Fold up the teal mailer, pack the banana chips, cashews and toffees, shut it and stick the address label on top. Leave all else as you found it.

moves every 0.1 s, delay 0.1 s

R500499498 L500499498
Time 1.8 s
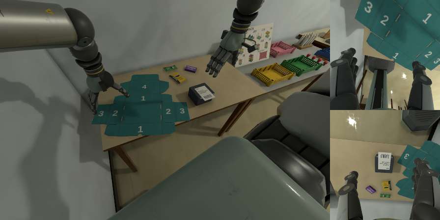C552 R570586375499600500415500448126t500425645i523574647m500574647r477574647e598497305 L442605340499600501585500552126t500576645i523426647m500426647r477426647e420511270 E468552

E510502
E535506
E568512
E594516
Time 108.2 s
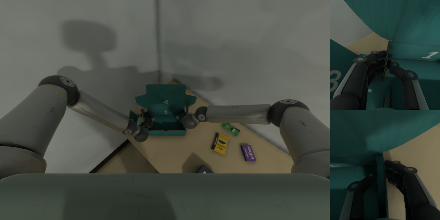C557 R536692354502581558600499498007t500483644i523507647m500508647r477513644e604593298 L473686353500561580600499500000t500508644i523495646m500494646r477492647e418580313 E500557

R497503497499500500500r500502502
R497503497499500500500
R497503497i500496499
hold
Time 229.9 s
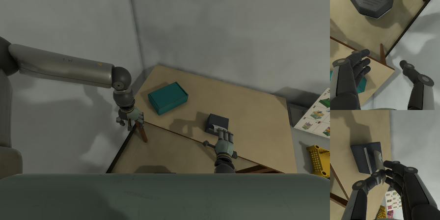C557 R578659308533538586514408535000t500493644i523506645m500507646r477504646e606619197 L457654324490599502402490486069t500545645i523457646m500458646r477457647e403546311 E500557

Rm500496499e498500497
hold
Rt500502499
hold
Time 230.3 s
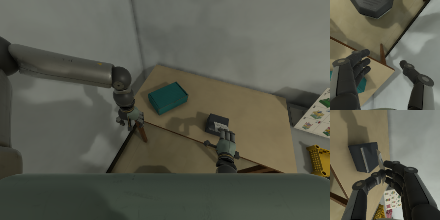C557 R578655307533538586514407535000t500493644i523506645m500507647r477504646e605618194 L457653324490599502402490486069t500545645i523457646m500458646r477457647e403546311 E500557

hold
B502498502
B510493506
Rm500496498 B520485513
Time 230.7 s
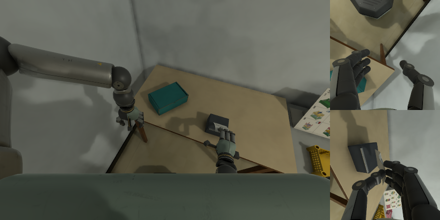C557 R578655307533537587514407535000t500492644i523506645m500507647r477504646e606618195 L458653325490599502401490486069t500545645i523457646m500458646r477457647e404546312 E500557

B530477520
B539471526
B545467529
B549464532
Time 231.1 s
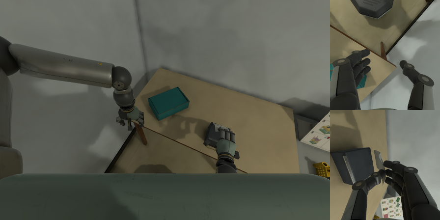C557 R578656307533538586514407535000t500492644i523506645m500507646r477504646e605618195 L458653324490599502401490486069t500545645i523457646m500458646r477457647e403546312 E500557

B550463532
B548465532
B545467530
B539472526
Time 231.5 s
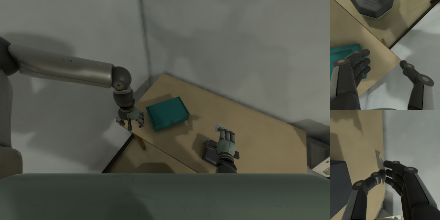C557 R577656307533538586514407535000t500492644i523506645m500507646r477504646e604618193 L457653324489599502402490486069t500545645i523457646m500458646r477457647e402546310 E500557

B531477520
B521484514
B510492507
hold
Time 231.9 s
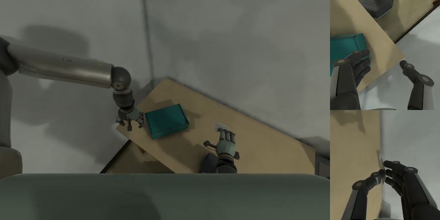C557 R577656306533538586514408535000t500492644i523506645m500507646r477504646e604618192 L457653323489599502402490486069t500545645i523457646m500458646r477457647e401546309 E500557

hold
hold
R501500501
hold
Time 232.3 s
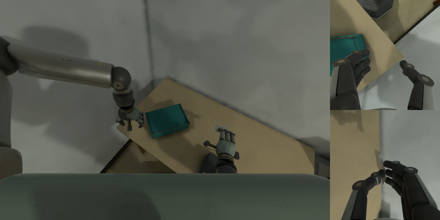C557 R578655307533537586514407535000t500492644i523506645m500507646r477504646e606618195 L458653324490599502401490486069t500545645i523457646m500458646r477457647e403546312 E500557

hold
hold
hold
hold
